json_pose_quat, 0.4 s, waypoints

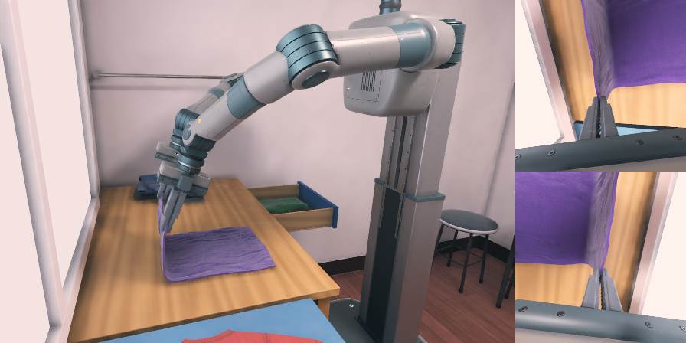R 767 -125 932, 36 0 -93, 93 0 36, 5. L 768 123 932, 36 0 -93, -93 0 -36, 3. Base. Camera 800 985 1335, -30 -91 -28, -95 30 3
{"right": {"position": [0.767, -0.125, 0.932], "rotation": [0.130, 0.695, 0.695, 0.130], "gripper": 0.005}, "left": {"position": [0.768, 0.123, 0.932], "rotation": [0.131, -0.694, 0.696, -0.131], "gripper": 0.003}, "base": [0.000, 0.000, 0.000]}

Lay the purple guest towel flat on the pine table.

{"right": {"position": [0.655, -0.126, 0.839], "rotation": [0.256, 0.662, 0.657, 0.254], "gripper": 0.006}, "left": {"position": [0.655, 0.122, 0.840], "rotation": [0.255, -0.659, 0.659, -0.258], "gripper": 0.005}}
